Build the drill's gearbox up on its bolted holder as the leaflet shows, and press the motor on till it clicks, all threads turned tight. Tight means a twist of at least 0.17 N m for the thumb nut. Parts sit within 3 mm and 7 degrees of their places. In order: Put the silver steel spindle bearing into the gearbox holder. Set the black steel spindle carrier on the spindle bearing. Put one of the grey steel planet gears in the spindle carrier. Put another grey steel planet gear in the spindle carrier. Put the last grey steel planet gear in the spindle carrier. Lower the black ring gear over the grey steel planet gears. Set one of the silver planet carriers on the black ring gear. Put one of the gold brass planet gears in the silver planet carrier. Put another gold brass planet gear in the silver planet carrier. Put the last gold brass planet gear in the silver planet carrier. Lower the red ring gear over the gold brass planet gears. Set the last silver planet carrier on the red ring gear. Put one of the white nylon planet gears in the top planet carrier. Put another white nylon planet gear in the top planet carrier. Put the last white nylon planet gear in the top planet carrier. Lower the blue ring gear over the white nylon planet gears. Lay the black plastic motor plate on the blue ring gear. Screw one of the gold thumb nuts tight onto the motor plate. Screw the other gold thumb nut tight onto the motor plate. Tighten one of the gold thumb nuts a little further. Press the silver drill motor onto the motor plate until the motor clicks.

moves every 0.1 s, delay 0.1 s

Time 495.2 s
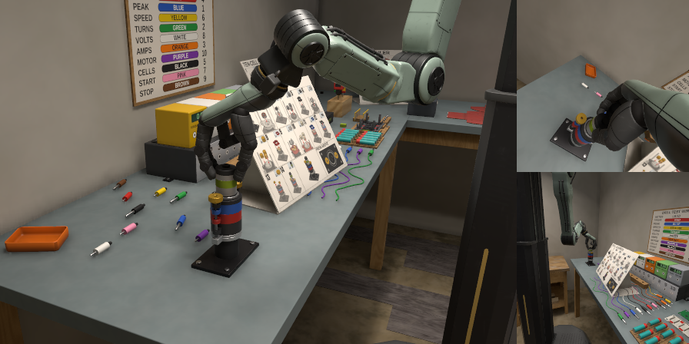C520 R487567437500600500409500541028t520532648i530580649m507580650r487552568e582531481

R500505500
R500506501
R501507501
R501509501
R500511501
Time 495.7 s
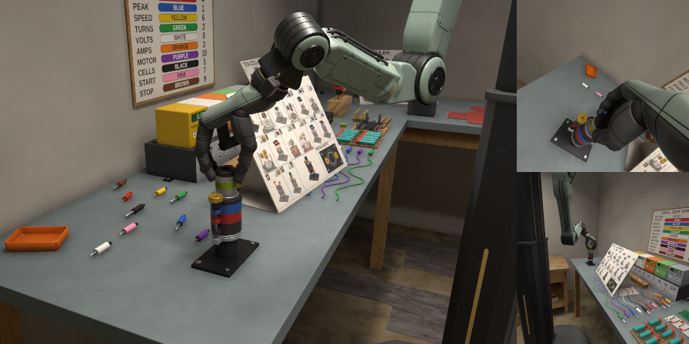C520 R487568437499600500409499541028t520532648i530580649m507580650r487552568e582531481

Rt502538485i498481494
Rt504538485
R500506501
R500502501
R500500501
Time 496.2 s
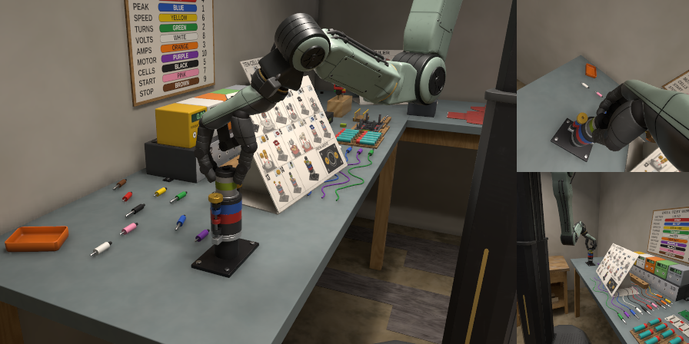C520 R487568437499600500409499541028t520532648i531580649m507579650r487552568e582531481

R500498501
R500496501
R500495501
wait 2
Rt501520494i499491497m500490496
Rt499500500i500499500m500499500
Rt500499500i500501500m500501500
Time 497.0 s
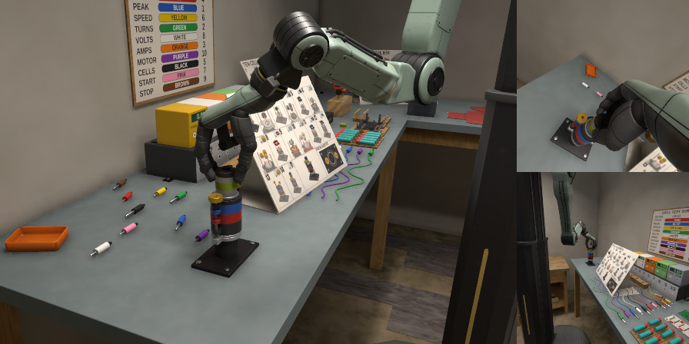C520 R487568437500600500409500541028t521532648i531580650m507580650r487552568e582531481

hold
Rt500501500i500501500m500501500
Rt500500499i500501500m500501500
Rt500496500i500505500m500505500r500500501
Rt500492500i499509500m500508500r500498505
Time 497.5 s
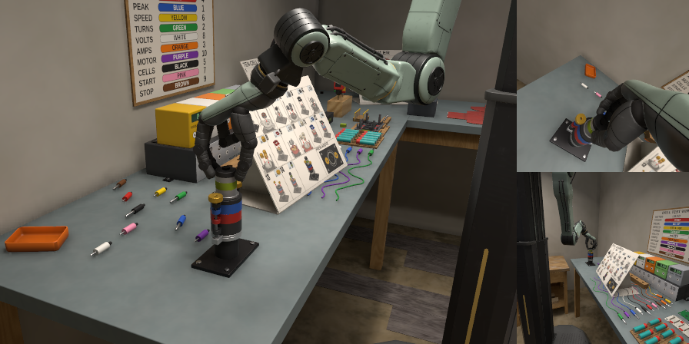C520 R487567437499600500409499541033t520529649i531582650m508581650r487552568e581531481

Rt499490500i499511500m500510499r500499506
R501500499t499493500r500499506
Ri500503500r500499506
R500500500r500498505
R500496501m501501500r500499504
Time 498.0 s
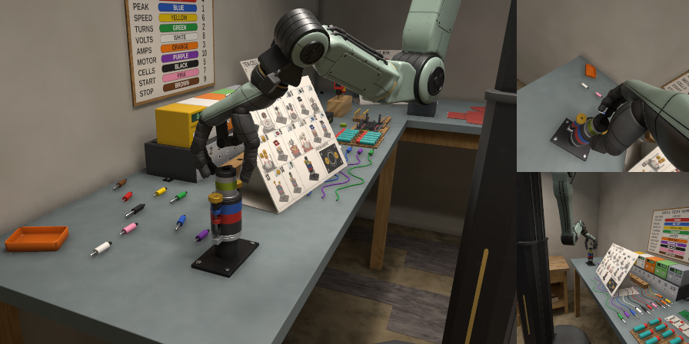C520 R487567437500600500409500541054t520519649i530593650m508592650r487550575e581531481

R500489501t500501500
R501481500
R502475499r500500501
R506474497
R513476494
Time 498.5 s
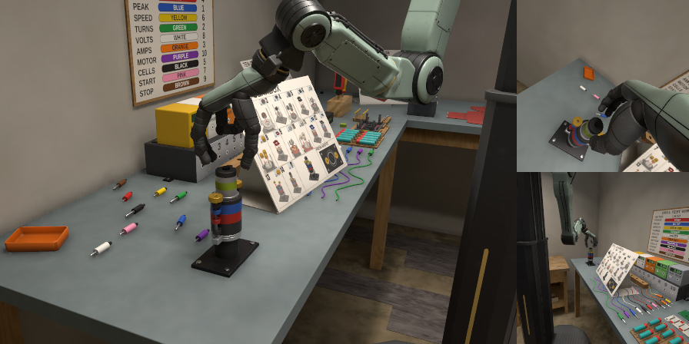C520 R488559437499600500409499541054t519520649i531593650m509593649r487549579e580531480

R515481493
R513486494
R508492496
R503497499
hold
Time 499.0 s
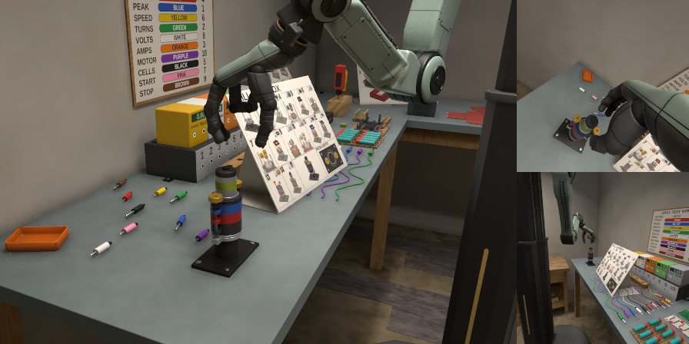C520 R494549434499600500409499541054t519520649i531593650m509593649r487549580e581530478

hold
hold
hold
hold
hold
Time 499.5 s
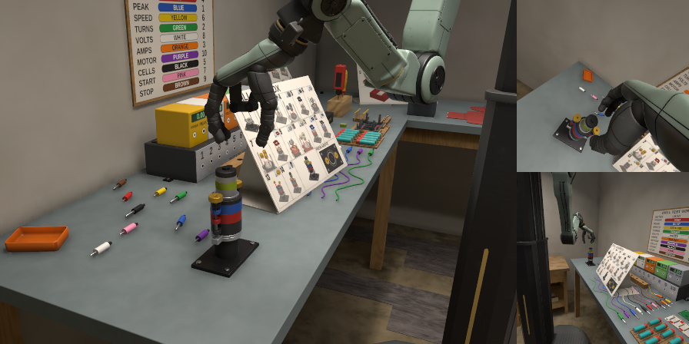C520 R494549434500600500409500541054t519520649i531593650m509593649r487549580e580530478

hold
hold
hold
hold
hold
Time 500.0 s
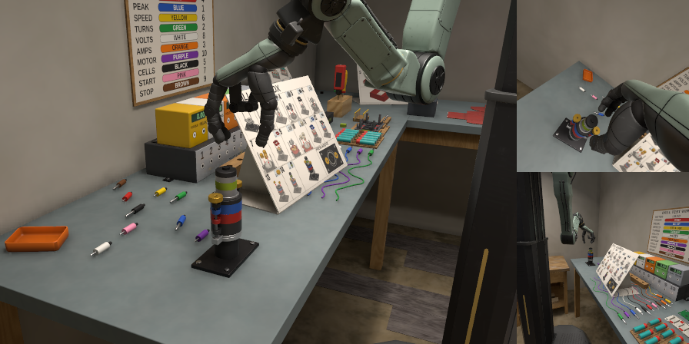C520 R494549434500600500409500541054t519520649i531593650m509593649r487549580e580530478

done
